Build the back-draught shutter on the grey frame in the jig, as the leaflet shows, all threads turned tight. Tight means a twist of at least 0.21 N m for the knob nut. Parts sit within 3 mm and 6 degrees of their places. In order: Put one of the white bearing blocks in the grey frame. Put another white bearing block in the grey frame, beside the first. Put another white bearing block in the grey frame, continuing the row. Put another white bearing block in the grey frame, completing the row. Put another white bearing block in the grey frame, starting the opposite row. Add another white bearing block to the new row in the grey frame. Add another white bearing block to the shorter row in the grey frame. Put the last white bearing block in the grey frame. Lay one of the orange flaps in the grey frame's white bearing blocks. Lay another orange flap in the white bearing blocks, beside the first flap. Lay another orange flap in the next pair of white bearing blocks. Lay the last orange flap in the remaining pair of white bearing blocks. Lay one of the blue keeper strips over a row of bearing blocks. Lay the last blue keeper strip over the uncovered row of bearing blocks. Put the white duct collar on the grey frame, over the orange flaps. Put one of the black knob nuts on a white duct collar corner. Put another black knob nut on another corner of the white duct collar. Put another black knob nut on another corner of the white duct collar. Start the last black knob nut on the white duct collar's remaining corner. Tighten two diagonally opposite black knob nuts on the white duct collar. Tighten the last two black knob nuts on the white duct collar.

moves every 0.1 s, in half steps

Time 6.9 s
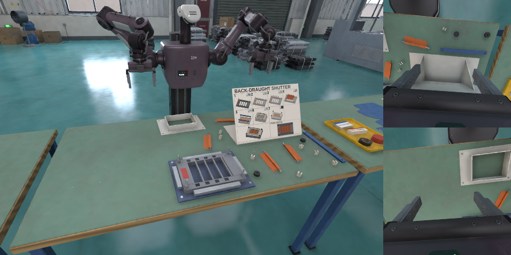C533 R438594488500600500596500527110e387522545 L600588534500600500596500527110e586518609

R499500502 L499498502
R499496502 L499494502
R499484502e501484498 L499484502e501486498
R500470503e501470498 L499472502e503470500
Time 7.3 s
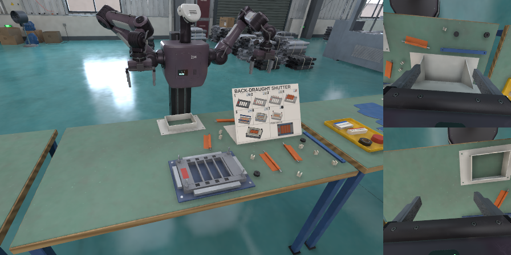C533 R437592488500600500596500527110e387521545 L600585534500600500596500527110e586517609

R500458503e501460498 L499460504e501460498
R497450503e504456501 L499450504e495456496
R499450502e504456501 L499448502e495454496
R499456502e501458498 L499456502e498458496
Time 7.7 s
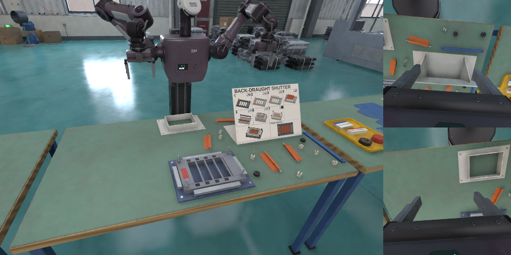C533 R438581488500600500596500527110e387511546 L600575534500600500596500527110e585508609

R499462502e501460498 L499460502e500460497
R499462502e501460498 L500462503e500460497
R497460503e501460498 L500462503e501460498
R499460504e500460497 L499460502e503460497
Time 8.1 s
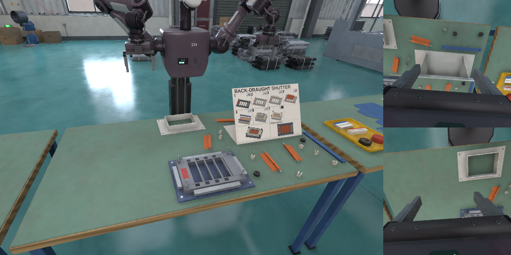C533 R437573488500600500596500527110e387502546 L600566534500600500596500527110e585499609

R500462503e500460497 L499460502e503460497
R499460502e503460497 L499460502e503460497
R499460502e501460498 L499460502e501460498
R499464502e500462497 L500462503e503462497
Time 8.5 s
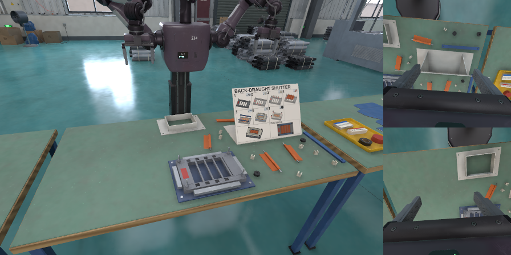C533 R438564488500600500596500527110e387494546 L600557534500600500596500527110e585490609

R499474502e497466495 L500472503e508466499
R500486503e498480493 Le506480500
R500496503
L497498503
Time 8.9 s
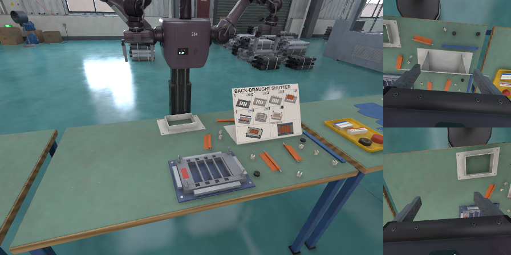C533 R438562488500600500596500527110e387489545 L600555534500600500596500526110e586485609

hold
hold
hold
B502504494
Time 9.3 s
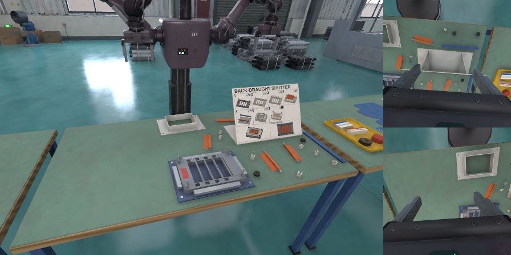C533 R437562488500600500596500527110e387489545 L600555534500600500596500526110e586485609

B508511482
B514520467
B520528455
B526534444
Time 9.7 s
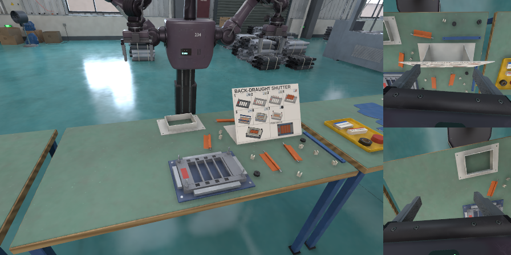C533 R437562490500600500599500516110e392489551 L603555518500600500599500515110e596485596

B530538436
B532541430
B532542429
B531541430
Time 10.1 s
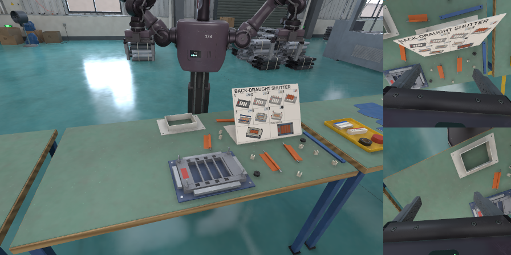C533 R439562492500600500600500495110e406489561 L607555484500600500600500494110e615485564

B529538435
B526534442
B521528453
B515520466
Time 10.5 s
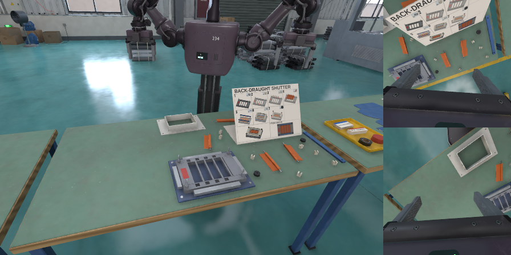C533 R440562494500600500598500478110e420489569 L604555458500600501597500477110e626485533

B509512480
hold
hold
hold
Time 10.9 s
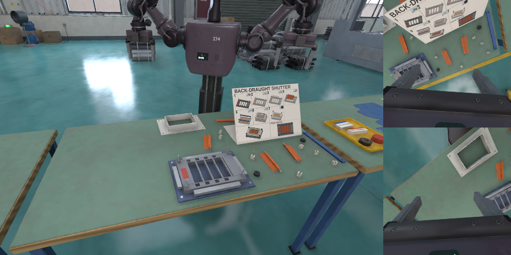C533 R439562495500600500597500476110e423490570 L602555456500600500597500475110e628485528

hold
hold
hold
hold
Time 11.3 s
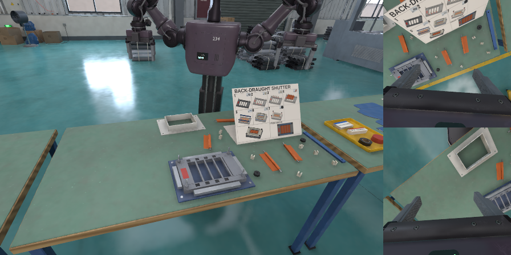C533 R439562495500600500597500476110e423489570 L603555455500600500597500475110e627485527

hold
hold
hold
L503498500499500502500
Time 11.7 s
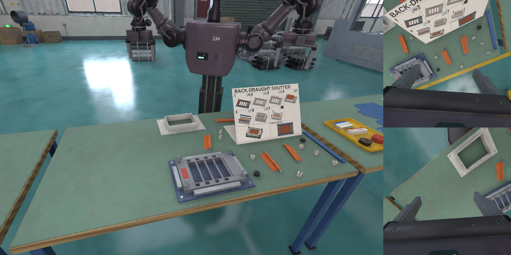C533 R439562495500600500597500476110e423489570 L603555455500600500597500475110e628485527

R500500500 L510498495497500503500
L518498492498500506500
L526498488495502509500
L536498486491502511500
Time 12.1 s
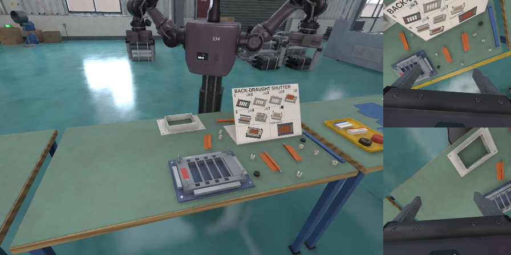C533 R439562495500600500597500476110e423489570 L607555452495600497597504474110e630487528

L546500484490502512500
L553502482488504516500
L559508480487504518500
L566516478487504515500e539544507
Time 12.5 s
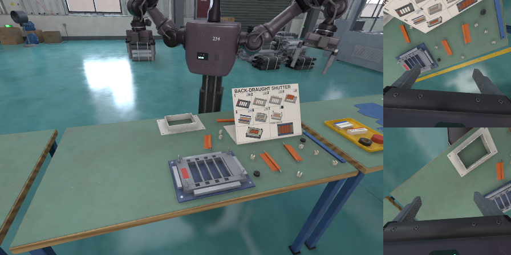C533 R439562495500600500597500476110e423489570 L619556448482598488595514471110e637494531

L574526479485506514500e541550504
L578538480484506515500e540554506
L578550483484506515500e540560503
L578562486485508514500e537564497
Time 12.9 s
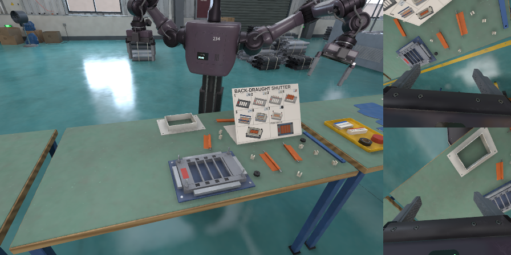C533 R439562495500600500597500476110e423489570 L637566443469593479591522464110e646506533

L574576487487512510500e535566490
L569590488486514507500e531570485
L557602489488514505500e527572481
L548610491490518502500e522570474
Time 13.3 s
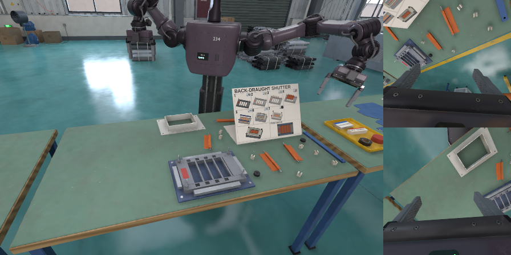C533 R439562495500600500597500476110e423489570 L652587440461588474585524452110e653521530

L538616493493522499500e517568465
L528620495494524495500e511568459
L521618494494526492500e504560456
L515612495496530489500e501554450
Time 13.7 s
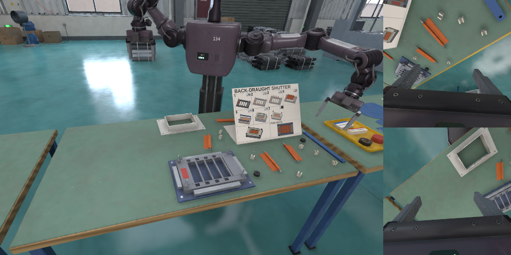C533 R439562495500600500597500476110e423489570 L658614438459589478574519435110e655536522

L511606496496534486500e493548447
L508594494497536485500e490540444
L511582494499536480500
L514572493500538479500
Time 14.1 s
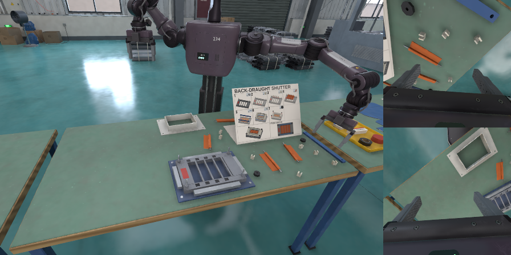C533 R439562495500600500597500476110e423490570 L660635436465593488555510417110e654545510

L518556492500538479500e482524447
L523542488498538477500e482512450
L527526484498536477500e480502453
L529518485501534477500e477500454
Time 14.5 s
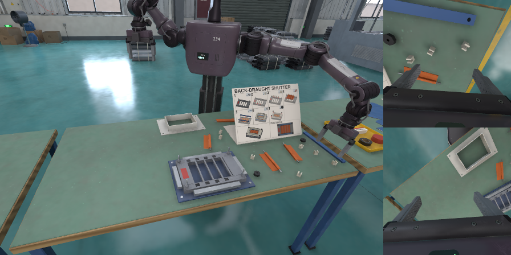C533 R439562495500600500597500476110e423489570 L666644432478598496530503405110e650548499

L531508485501530477500e478498458
L531500485500528479500
L529494485500524482500
L526490488500520484500
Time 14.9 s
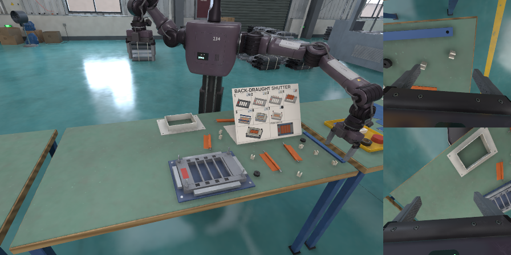C533 R439562495500600500597500476110e423489570 L673644428493600499510500400110e646548491

L522488490502516486500
L516490490501512490500
L511492494499508492500e493490486
Le497492495
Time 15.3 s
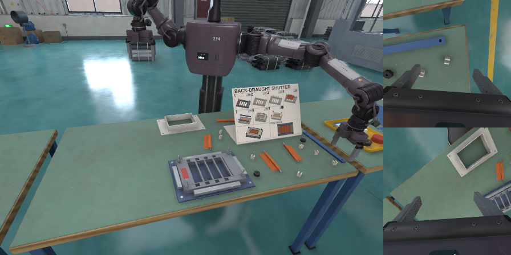C533 R439562495500600500597500476110e423489570 L676642426500600500501500400110e644547488

hold
L500498506500500500500
hold
hold
hold
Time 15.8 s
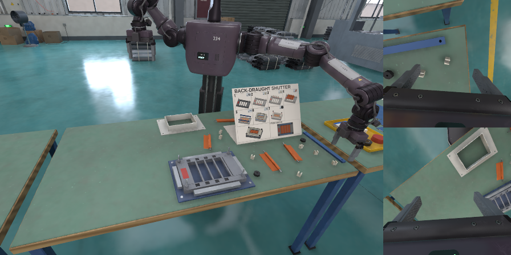C533 R439562495500600500597500476110e423489570 L677642426500600500501500400110e644547488

L497496503
L496494505
L496494505
L496496505
hold
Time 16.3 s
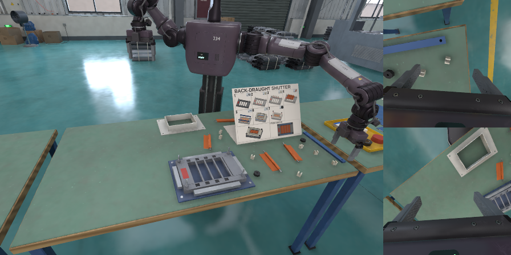C533 R439562495500600500597500476110e423489570 L676642426500600500501500400110e644546489

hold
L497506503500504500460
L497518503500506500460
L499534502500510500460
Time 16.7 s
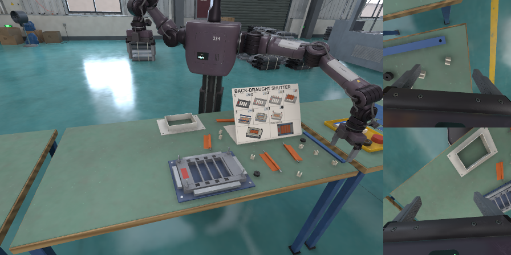C533 R439562495500600500597500476110e423489570 L676645426500600500498500400102e644547488

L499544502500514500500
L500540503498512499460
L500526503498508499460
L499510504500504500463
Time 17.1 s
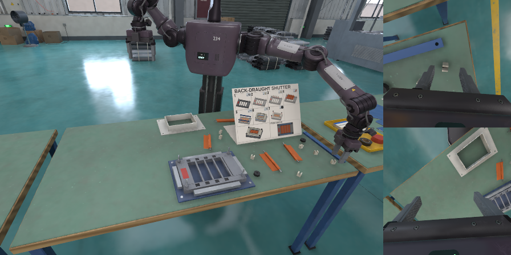C533 R439562495500600500597500476110e423489570 L676653427500600500490500401044e642551486

hold
hold
hold
L497492510500502500500
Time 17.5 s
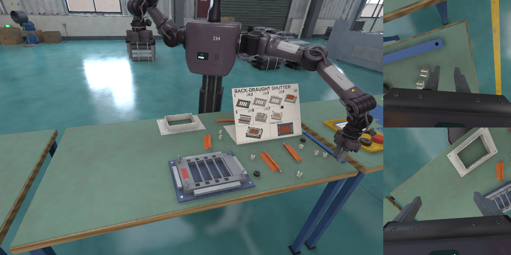C533 R439562495500600500597500476110e423489570 L676653427500600501489501401029e641551485

L495486522500506500500
L490488542497508500500
L484496558499510502500
L487502549500510500500
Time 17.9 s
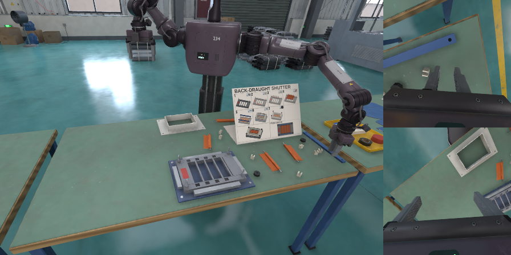C533 R439562495500600500597500476110e423489570 L674652436500600500483500401029e648548496

L492508528500508500500
L495506512
hold
hold
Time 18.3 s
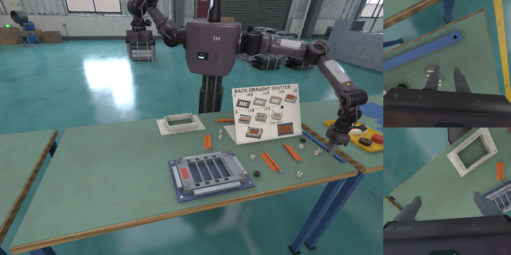C533 R439562495500600500597500476110e423489570 L673653438500600500480500402029e650548499

hold
hold
hold
L495492509500502500500
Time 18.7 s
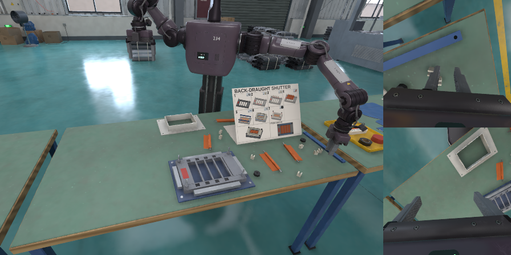C533 R439562495500600500597500476110e423489570 L673653438500600500480500402029e650548500

L493488520500506500500
L490490542500510500500
L489496556500514500500
L489502546500512500500
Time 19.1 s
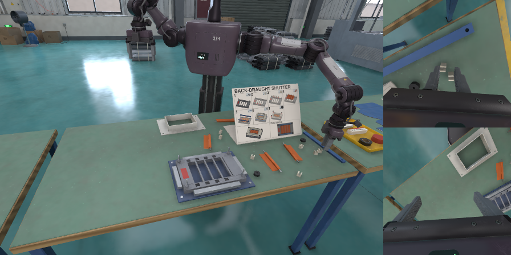C533 R439562495500600500597500476110e423489570 L671652447500600500472500404029e653547509

L491508526500506500500
L494506510500502500500
hold
L500498503
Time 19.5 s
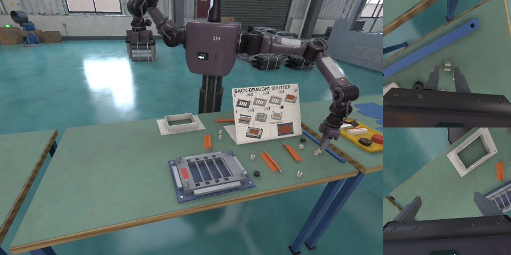C533 R439562495500600500597500476110e423489570 L670653449500600500470500405029e654546511

hold
hold
hold
L497510500498502499500
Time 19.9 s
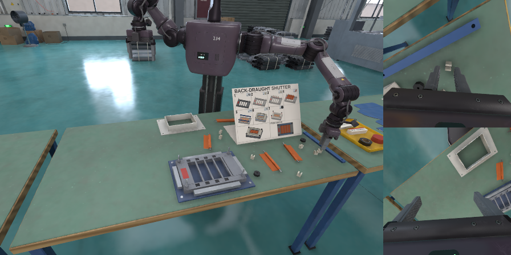C533 R439562495500600500597500476110e423489570 L671653449500600500470500405029e654546512

L497524500
L497528500500502500500
L499524502
L499512502
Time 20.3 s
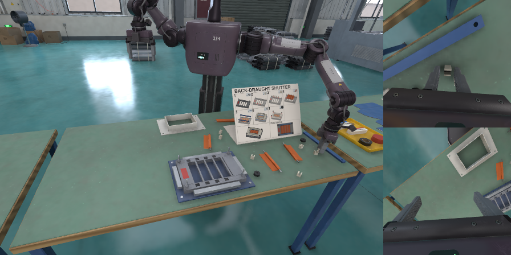C533 R439562495500600500597500476110e423489570 L671659449500600500469500405029e653547508

L497502503
hold
hold
L499498502500500500471
hold
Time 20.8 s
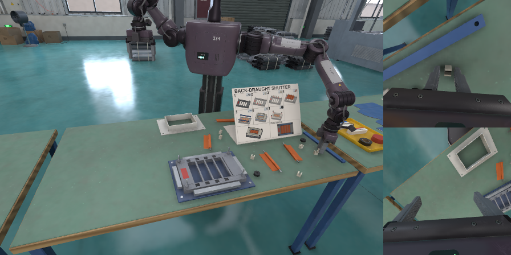C533 R439562495500600500597500476110e423489570 L670659449500600500469500405029e653547508

hold
hold
hold
hold
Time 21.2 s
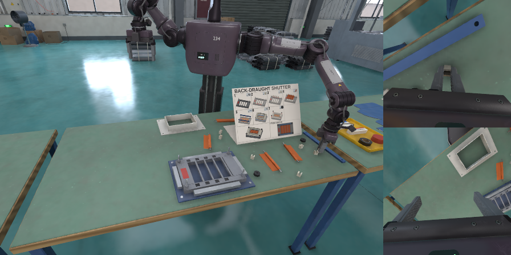C533 R439562495500600500597500476110e423489570 L670660449500600500469500405014e653547508

L500496503
L500486503
L499470502
L497450503500494500500
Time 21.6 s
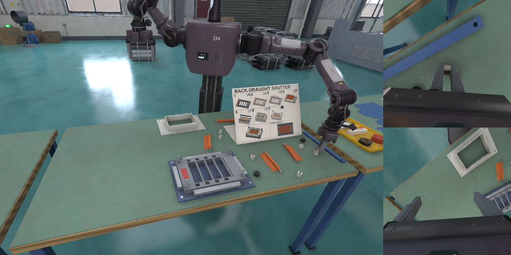C533 R439562495500600500597500476110e423489570 L670657449500600500469500405013e654547510

L497438503500488500500
L497448503500486500500e504502520
L499466502500490500500e501506508
L500484500e500504503
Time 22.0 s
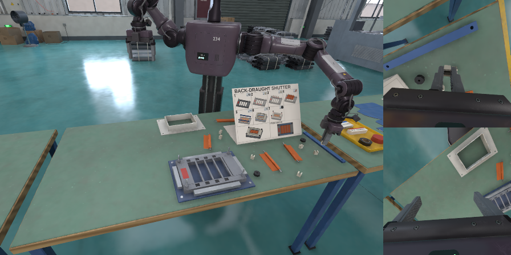C533 R439562495500600500597500476110e423489570 L670646449500600500477500403013e655547515

L499494502500498500500
hold
hold
B500499499
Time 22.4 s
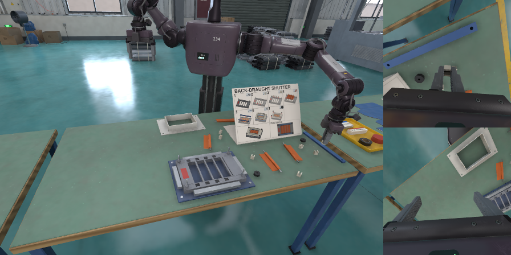C533 R439562495500600500597500476110e423489570 L670646449500600500478500402013e655547515

B502494490
B506483474
B510472456
B512465445
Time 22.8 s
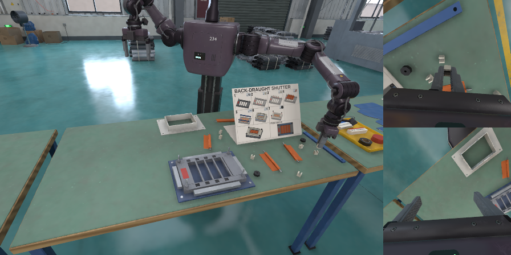C533 R429561501499600500595501469110e417489577 L656646439499600500471500404013e644547506

L489492501 B512462440
B511464443
B510470453
B507480468
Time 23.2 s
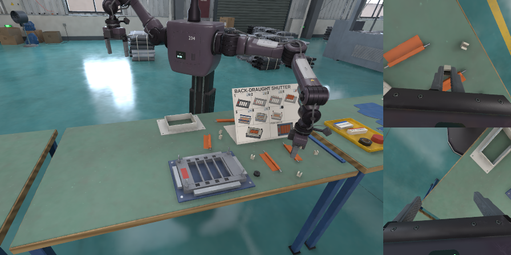C533 R401562520501600500588499453110e405490596 L614645418501600500455500411013e617547486

B502492486
hold
hold
hold
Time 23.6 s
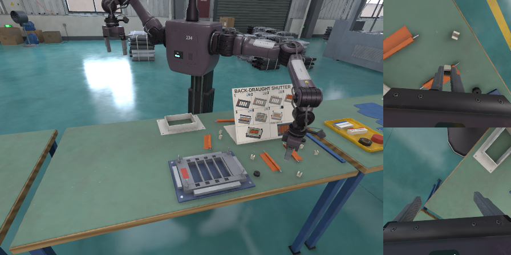C533 R400561523500600500587500451110e404489599 L611646417500600500453500412013e613547484

hold
hold
hold
hold
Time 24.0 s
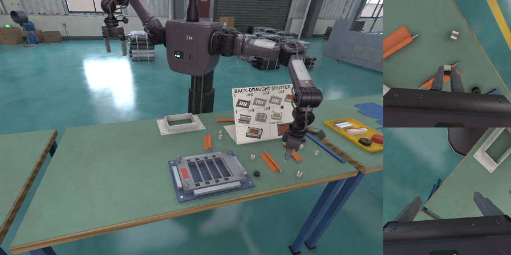C533 R399562522500600500587500451110e404489599 L610645416500600500453500412013e613547484

hold
hold
L494482500500496500500
L483464498500492500500
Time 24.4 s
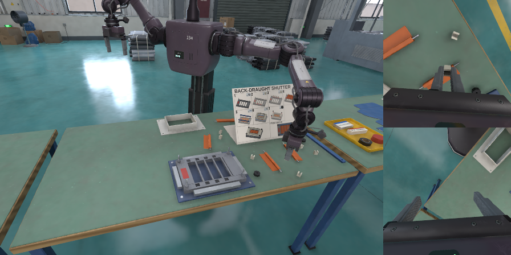C533 R400562522500600500587500451110e404489599 L610644416500600500454500411013e613547485

L454458489500488500500
L423462479500484500500
L404476470500480500500
L397490467500480500500
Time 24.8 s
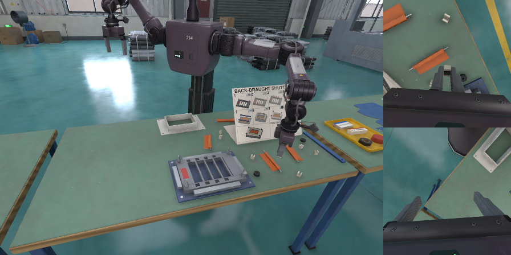C533 R399562523500600500587500451110e404489599 L595637411500600500465500406013e610546480

L396498468500480500500
L397500469500480500500
L397498469497480497500
L397498469495480493500
